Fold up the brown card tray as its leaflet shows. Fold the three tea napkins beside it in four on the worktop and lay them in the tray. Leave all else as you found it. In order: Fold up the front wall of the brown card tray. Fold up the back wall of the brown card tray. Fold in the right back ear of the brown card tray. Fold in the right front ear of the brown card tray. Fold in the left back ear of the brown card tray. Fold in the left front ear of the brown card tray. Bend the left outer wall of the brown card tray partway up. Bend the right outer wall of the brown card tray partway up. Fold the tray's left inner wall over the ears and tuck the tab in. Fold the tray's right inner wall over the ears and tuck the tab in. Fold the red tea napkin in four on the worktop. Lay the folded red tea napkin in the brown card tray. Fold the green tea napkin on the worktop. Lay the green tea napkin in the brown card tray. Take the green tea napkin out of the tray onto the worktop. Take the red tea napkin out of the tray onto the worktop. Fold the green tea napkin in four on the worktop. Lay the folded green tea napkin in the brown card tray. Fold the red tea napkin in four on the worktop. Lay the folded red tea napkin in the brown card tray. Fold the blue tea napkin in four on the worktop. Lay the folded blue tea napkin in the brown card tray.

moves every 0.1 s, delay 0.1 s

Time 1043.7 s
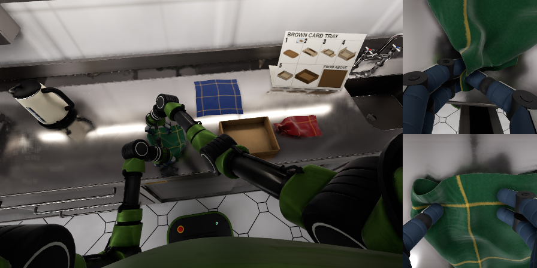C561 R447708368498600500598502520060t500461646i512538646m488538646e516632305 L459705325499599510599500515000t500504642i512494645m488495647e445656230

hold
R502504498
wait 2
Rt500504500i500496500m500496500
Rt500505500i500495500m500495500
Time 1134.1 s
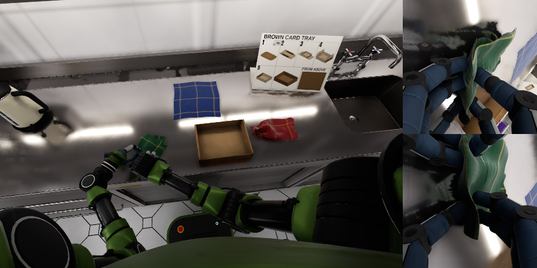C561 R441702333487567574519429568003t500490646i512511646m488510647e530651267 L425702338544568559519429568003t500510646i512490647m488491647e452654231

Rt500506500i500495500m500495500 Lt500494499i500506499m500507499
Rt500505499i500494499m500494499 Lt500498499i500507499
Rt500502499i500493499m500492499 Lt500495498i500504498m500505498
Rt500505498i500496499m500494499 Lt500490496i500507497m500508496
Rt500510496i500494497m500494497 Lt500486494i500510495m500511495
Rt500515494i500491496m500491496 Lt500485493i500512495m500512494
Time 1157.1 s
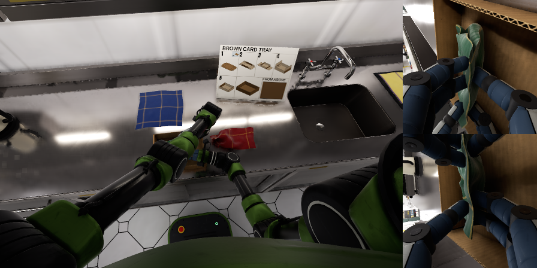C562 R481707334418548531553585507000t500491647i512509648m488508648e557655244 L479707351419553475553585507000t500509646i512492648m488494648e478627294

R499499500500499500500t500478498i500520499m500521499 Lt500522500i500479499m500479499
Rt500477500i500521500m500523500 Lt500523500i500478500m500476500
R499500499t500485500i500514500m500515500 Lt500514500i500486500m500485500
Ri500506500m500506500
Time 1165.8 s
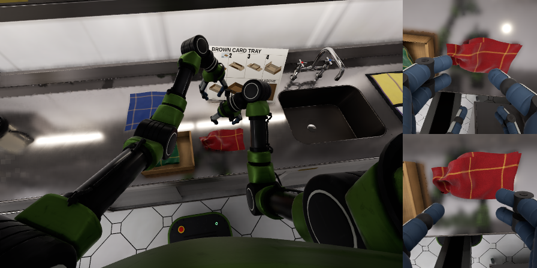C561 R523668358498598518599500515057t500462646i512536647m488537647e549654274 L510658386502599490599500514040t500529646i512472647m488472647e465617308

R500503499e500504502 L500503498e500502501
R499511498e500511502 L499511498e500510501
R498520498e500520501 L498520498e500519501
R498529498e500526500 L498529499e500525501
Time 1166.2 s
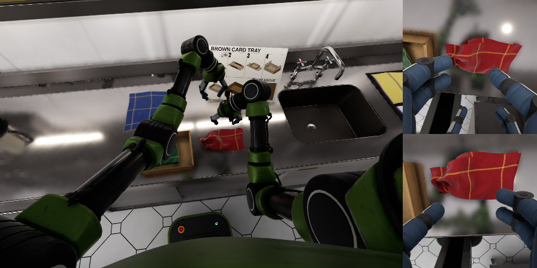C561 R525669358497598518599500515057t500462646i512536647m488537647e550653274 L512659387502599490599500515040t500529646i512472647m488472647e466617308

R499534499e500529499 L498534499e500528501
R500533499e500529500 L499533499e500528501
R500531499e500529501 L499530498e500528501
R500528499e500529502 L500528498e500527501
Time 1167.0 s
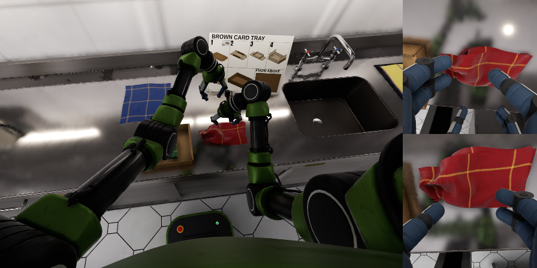C561 R524669361497598518599500515057t500462646i512536647m488537647e549653277 L511659390502599490599500514040t500529646i512472647m488472647e466616311

hold
hold
R500503497499500500500 L500501498
R500507496497500500500 L501503499
R501511495496500500500 L502505499
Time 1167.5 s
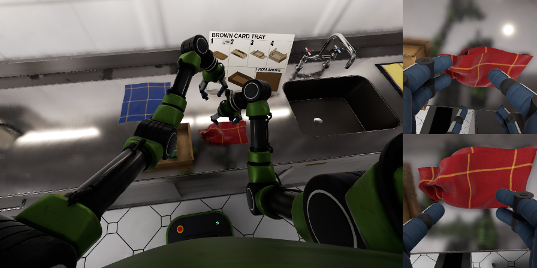C561 R526670359498598517599500514057t500462646i512536647m488537647e550655275 L513660387501599490599500513040t500529646i512472647m488472647e467619310

R501513495495500500500 L503505499
R501515495494500500500 L503506498
R501516494494500501500 L504507498
R501518494494500501500 L504508498
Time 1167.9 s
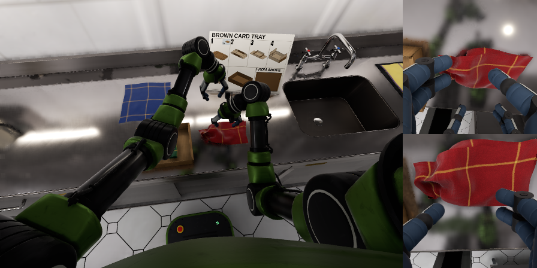C561 R527674357497599513599501514057t500462646i512536647m488537647e550655274 L514662388501599490599500513040t500529646i512472647m488472647e468619310

R501520494494500501500 L504508498
R501522494494500500500 L505508498
R501523495495500500500 L505509498
R501524495496500500500 L505510498
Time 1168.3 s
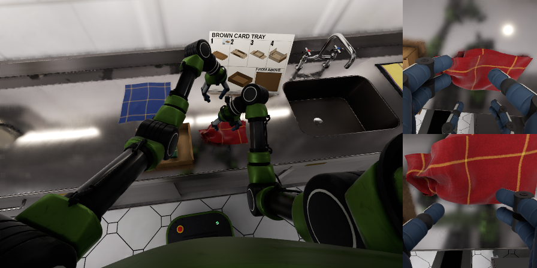C561 R527680356496600506599503514057t500462646i512536647m488537647e550655274 L516664387501599490599500513040t500529646i512472647m488472647e468619310

R501524496497500500500 L505510499
R500524497497500500500 L505510498
R500523497 L505509498
R499521498 L505508498
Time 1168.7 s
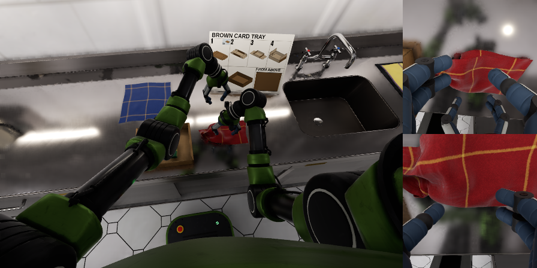C561 R527688355496600501599503514057t500462646i512536647m488537647e551656273 L518668387501599490599500513040t500529646i512472647m488472647e469618309

R499519498 L505508499
R499518498 L504507499
R499516498499500499500 L503506498
R500515498 L503505498
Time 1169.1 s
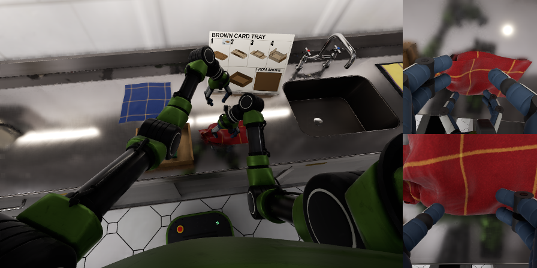C561 R527694354496600500599504514057t500462646i512536647m488537647e551656271 L519671387501599490599500513040t500529646i512472647m488472647e470618310

R499513499 L502504498
R499509499500500500500
L500501499
hold
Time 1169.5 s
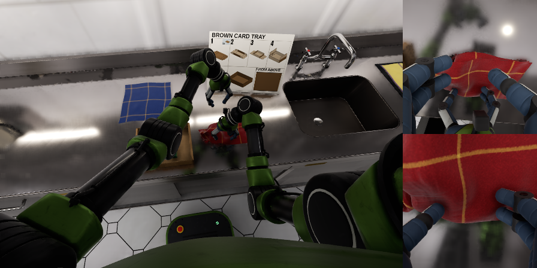C561 R527699354497600499599503514057t500462646i512536647m488537647e551656271 L520672387501599490599500513040t500529646i512472647m488472647e470617310

hold
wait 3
L499498498
hold
hold
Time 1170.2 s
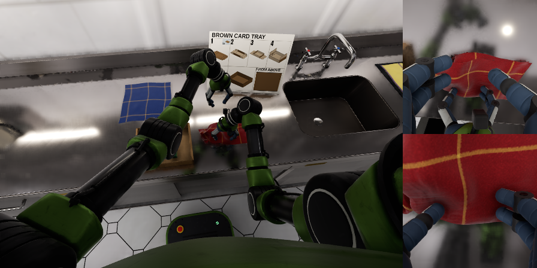C561 R527699354497600499599503514057t500462646i512536647m488537647e551656271 L521672387501599490599500513040t500529646i512472647m488472647e471617310

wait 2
R500500499
R500501499
R499503499
R499503498
R499504498
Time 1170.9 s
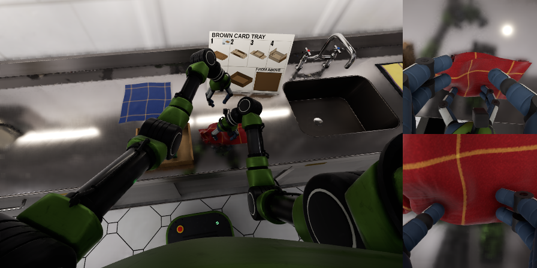C561 R528700354497600499599503514057t500462646i512536647m488537647e551656271 L521672387501599490599500513040t500529646i512472647m488472647e471617310

R499504498
R499504499
R499503499
R499503499i500501500
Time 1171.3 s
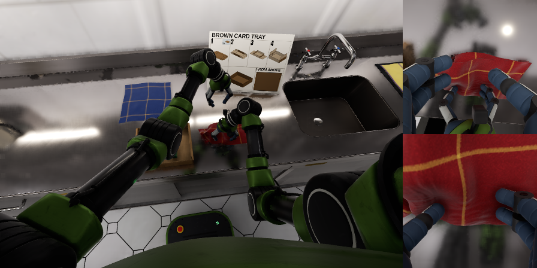C561 R527701354497600499599503514057t500462646i512536647m488537647e551656271 L521672387501599490599500513040t500529646i512472647m488472647e471617310

hold
hold
hold
R499503499500500499500
hold
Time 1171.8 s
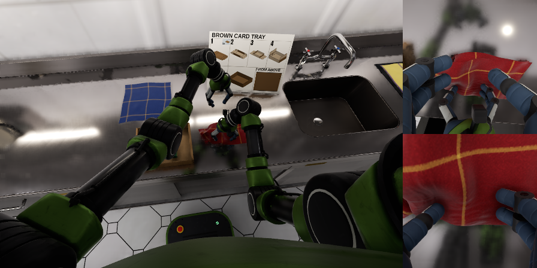C562 R525701352498600500599503514057t500462646i512537646m488537646e549656269 L518672385502599490599500514040t500529646i512472647m488472647e469617308

R499503499501500498500
R499502499501500498500i500501501
hold
Ri500502501 L499499499
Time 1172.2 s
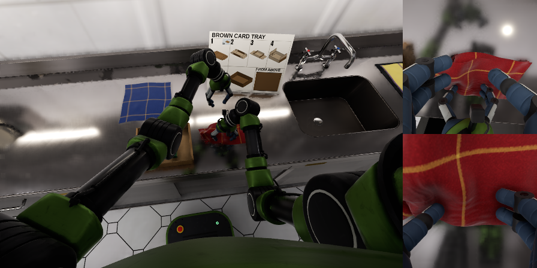C562 R525701352500600500599500514057t500462646i512537647m488537646e549656269 L518672385502599490599500514040t500529646i512472647m488472647e469617308

R500502499
Rt500499500
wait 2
Rt500505500i500495500m500495500
hold
R499503498t500505500i500495500m500495500
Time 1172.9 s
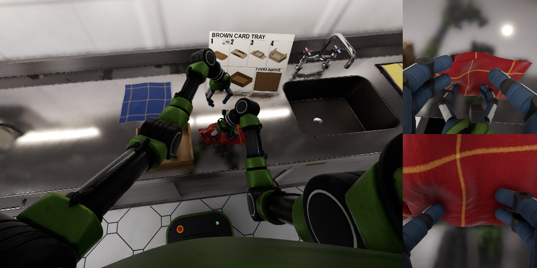C562 R525701352501600501599499514054t500464646i512535647m488535647e549656269 L518672385502599490599500514040t500529646i512472647m488472647e469617307

R499503498t500505500i500495500m500495500
Rt500505500i500495500m500495500
Rt500505500i500495500m500495500
Rt500505500i500495500m500495500
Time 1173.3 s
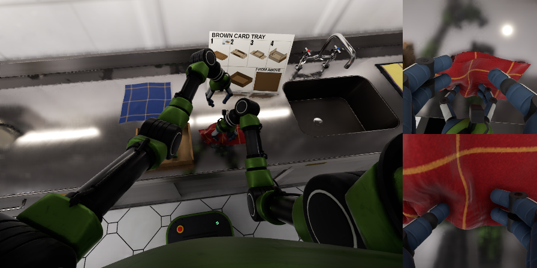C562 R525701352500600501599500514044t500469645i512530647m488530646e549656269 L518672385502599490599500514040t500529646i512472647m488472647e468617307

R500502499t500505500i500495500m500495500
Rt500505500i500495500m500495500
Rt500505500i500495500m500496500
R499503498t500505500i500495500m500496500
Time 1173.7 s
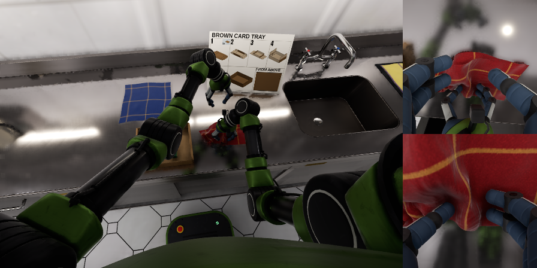C562 R525701352500600500599500514033t500475645i512525646m488525646e549656269 L518672385502599490599500514040t500529646i512472647m488472647e468617307

Rt500505500i500495500m500496500
Rt500504500i500496500m500496500
Rt500504500i500496500m500496500
Rt500504500i500496500m500496500
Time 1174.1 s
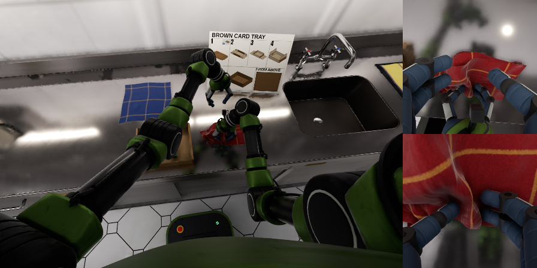C562 R525701352500600501599500514023t500480645i512520646m488520646e549656269 L518672385502599490599500514040t500529646i512472647m488472647e468617307

Rt500504501i500496501
Rt500504501i500496501m500497501
Rt500504501i500496501m500497501
Rt500505500i500495500m500496500
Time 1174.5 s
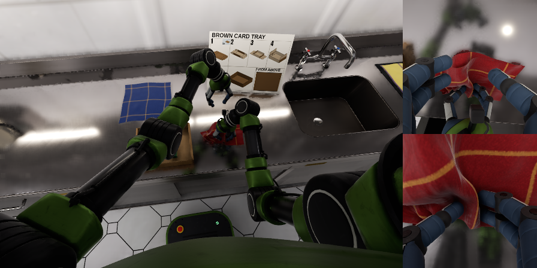C562 R525701352500600501599500514014t500485646i512516647m488516646e549656269 L518672385502599490599500514040t500529646i512472647m488472647e468617307

R500503499t500505500i500494500m500495500
Rt500506500i500494500m500495500
Rt500501500i500494500m500495500
Ri500494500m500495500
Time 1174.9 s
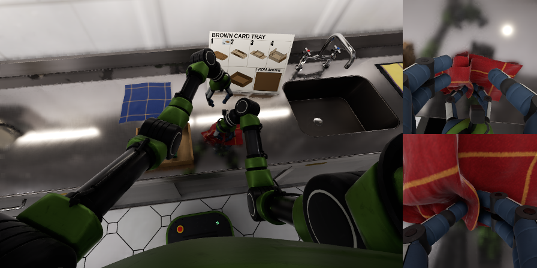C562 R525701353500600501599500514006t500489646i512511647m488512647e549656269 L518672385502599490599500514040t500529646i512472647m488472647e468617308

R500503498t500500499i500498499m500494499
Rm500494499
Rm500494499
Rm500494500
Rt500503499i500497499m500498499
Rt500507497i500494498m500496498
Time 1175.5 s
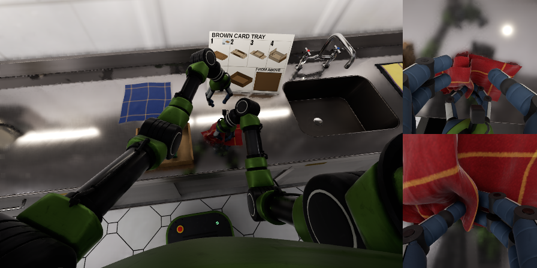C562 R525701352500600500599500514005t500487646i512510647m488507647e549656269 L518672385502599490599500514040t500529646i512472647m488472647e468617307

Rt500511495i500491496m500493496
Rt500512496m500492497
R499502499t500511496
hold
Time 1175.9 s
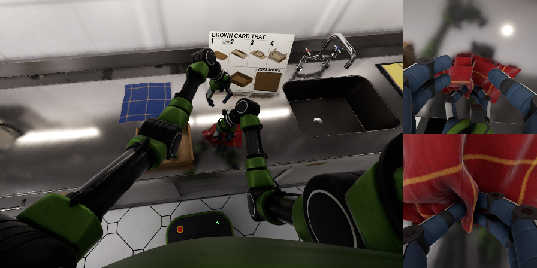C562 R525701352500600500599500514002t500489645i512508646m488506646e549656269 L518672385502599490599500514040t500529646i512472647m488472647e468617307

R499503499
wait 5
R500502499
hold
hold
hold
R499503499
hold
hold
hold
R500502499
hold
hold
hold
R499503498
hold
